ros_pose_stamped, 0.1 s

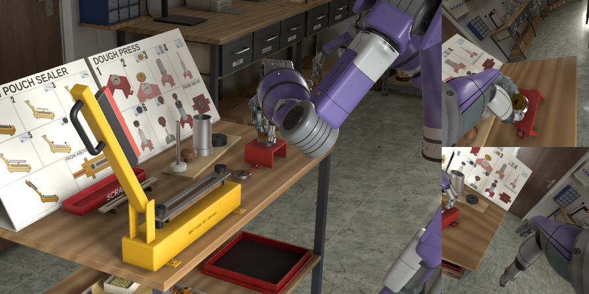R 372 -196 174, 0 0 -100, 100 0 0, 96, tips 15 -12 123, 21 106 124, 4 106 125, -13 107 122. L 422 70 73, 0 -2 -100, -77 64 -1, 38, tips 14 -21 124, 23 -74 125, 5 -74 125, -10 -43 56. Base. Camera -506 1616 737, 53 -77 -36, -82 -57 1
right_pose: {position: {x: 0.3716, y: -0.1958, z: 0.1735}, orientation: {x: -0.707, y: -0.707, z: 0.000, w: 0.000}}
right_gripper: {position: 0.0960}
right_thumb: {thumb_x: 0.0149, thumb_y: -0.0120, thumb_z: 0.1231}
right_index: {index_x: 0.0211, index_y: 0.1056, index_z: 0.1242}
right_middle: {middle_x: 0.0039, middle_y: 0.1063, middle_z: 0.1253}
right_ring: {ring_x: -0.0126, ring_y: 0.1067, ring_z: 0.1216}
left_pose: {position: {x: 0.4222, y: 0.0695, z: 0.0733}, orientation: {x: 0.423, y: -0.906, z: 0.010, w: 0.005}}
left_gripper: {position: 0.0379}
left_thumb: {thumb_x: 0.0144, thumb_y: -0.0208, thumb_z: 0.1240}
left_index: {index_x: 0.0234, index_y: -0.0737, index_z: 0.1253}
left_middle: {middle_x: 0.0053, middle_y: -0.0738, middle_z: 0.1248}
left_ring: {ring_x: -0.0101, ring_y: -0.0431, ring_z: 0.0556}
base: {forward: 0.0000, left: 0.0000, turn_left: 0.000}

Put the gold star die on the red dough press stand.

right_pose: {position: {x: 0.3718, y: -0.1956, z: 0.1737}, orientation: {x: -0.707, y: -0.707, z: 0.000, w: 0.000}}
left_pose: {position: {x: 0.4222, y: 0.0695, z: 0.0753}, orientation: {x: 0.423, y: -0.906, z: 0.009, w: 0.005}}
left_gripper: {position: 0.0384}
left_thumb: {thumb_x: 0.0145, thumb_y: -0.0201, thumb_z: 0.1240}
left_index: {index_x: 0.0234, index_y: -0.0747, index_z: 0.1253}
left_middle: {middle_x: 0.0054, middle_y: -0.0748, middle_z: 0.1248}
left_ring: {ring_x: -0.0101, ring_y: -0.0427, ring_z: 0.0562}
